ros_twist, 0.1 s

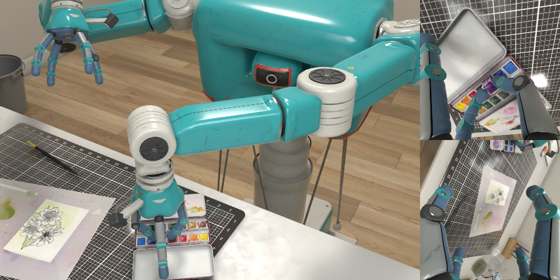R 472 -279 205, 54 37 -76, 84 -28 46, 124, tips 0 -69 124, 68 0 123, 0 68 123, -68 0 123. L 598 19 32, -1 -1 -100, 62 -79 0, 14, tips 0 13 123, 88 0 116, 0 -14 124, -85 0 117. Camera 1056 403 662, -69 -42 -59, -52 86 -1

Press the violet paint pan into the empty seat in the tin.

right_twist: {linear: {x: 0.000, y: 0.000, z: 0.000}, angular: {x: 0.00, y: 0.00, z: 0.00}}
right_gripper: {position: 0.125}
right_thumb: {thumb_x: 0.000, thumb_y: 0.000, thumb_z: 0.000}
right_index: {index_x: 0.000, index_y: 0.000, index_z: 0.000}
right_middle: {middle_x: 0.000, middle_y: 0.000, middle_z: 0.000}
right_ring: {ring_x: 0.000, ring_y: 0.000, ring_z: 0.000}
left_twist: {linear: {x: 0.000, y: -0.006, z: -0.016}, angular: {x: 0.00, y: 0.00, z: 0.00}}
left_gripper: {position: 0.000}
left_thumb: {thumb_x: 0.000, thumb_y: 0.000, thumb_z: 0.000}
left_index: {index_x: 0.000, index_y: 0.000, index_z: 0.000}
left_middle: {middle_x: 0.000, middle_y: 0.000, middle_z: 0.000}
left_ring: {ring_x: 0.000, ring_y: 0.000, ring_z: 0.000}
